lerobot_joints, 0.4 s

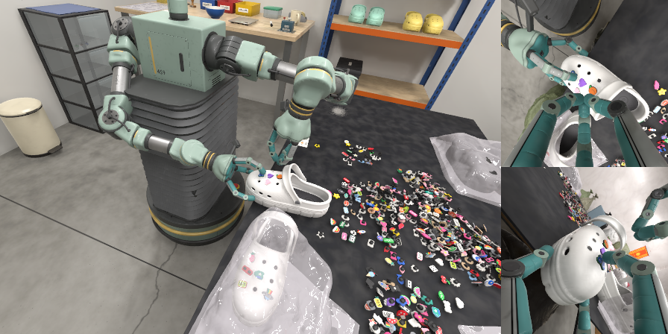R joints 54 -17 -99 77 -4 -7 125, 293 430 53, -4 99 -14, 86 11 50, 89, tips 0 -59 146, 34 19 147, -52 29 147. L joints -38 81 58 116 152 -135 46, 293 484 161, 0 -17 -99, -89 45 -8, 0, tips 0 7 148, 8 -5 148, -7 -4 148. Torso joints 166. Camera 847 579 583, -73 -24 -64, -36 93 7
{"right_j1.pos": 54.3, "right_j2.pos": -16.8, "right_j3.pos": -98.9, "right_j4.pos": 76.9, "right_j5.pos": -4.4, "right_j6.pos": -7.3, "right_j7.pos": 124.6, "right_grip.pos": 63, "right_thumb_x.pos": 0.0, "right_thumb_y.pos": -59.3, "right_thumb_z.pos": 146.5, "right_index_x.pos": 34.0, "right_index_y.pos": 19.3, "right_index_z.pos": 147.0, "right_middle_x.pos": -51.7, "right_middle_y.pos": 29.2, "right_middle_z.pos": 146.8, "left_j1.pos": -38.5, "left_j2.pos": 81.3, "left_j3.pos": 58.3, "left_j4.pos": 116.2, "left_j5.pos": 152.3, "left_j6.pos": -135.5, "left_j7.pos": 46.2, "left_grip.pos": 0, "left_thumb_x.pos": 0.0, "left_thumb_y.pos": 7.2, "left_thumb_z.pos": 147.8, "left_index_x.pos": 7.7, "left_index_y.pos": -4.6, "left_index_z.pos": 147.5, "left_middle_x.pos": -6.7, "left_middle_y.pos": -4.4, "left_middle_z.pos": 147.8, "t1.pos": 166.0}

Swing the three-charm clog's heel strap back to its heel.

{"right_j1.pos": 54.3, "right_j2.pos": -16.8, "right_j3.pos": -98.9, "right_j4.pos": 76.9, "right_j5.pos": -4.4, "right_j6.pos": -7.2, "right_j7.pos": 124.7, "right_grip.pos": 53, "right_thumb_x.pos": 0.0, "right_thumb_y.pos": -54.6, "right_thumb_z.pos": 146.8, "right_index_x.pos": 33.7, "right_index_y.pos": 18.9, "right_index_z.pos": 147.0, "right_middle_x.pos": -47.0, "right_middle_y.pos": 25.2, "right_middle_z.pos": 147.0, "left_j1.pos": -37.2, "left_j2.pos": 79.3, "left_j3.pos": 51.6, "left_j4.pos": 118.1, "left_j5.pos": 143.5, "left_j6.pos": -127.8, "left_j7.pos": 40.8, "left_grip.pos": 0, "left_thumb_x.pos": 0.0, "left_thumb_y.pos": 1.8, "left_thumb_z.pos": 144.8, "left_index_x.pos": 1.4, "left_index_y.pos": -0.5, "left_index_z.pos": 143.9, "left_middle_x.pos": -0.3, "left_middle_y.pos": 0.1, "left_middle_z.pos": 144.3, "t1.pos": 166.0}
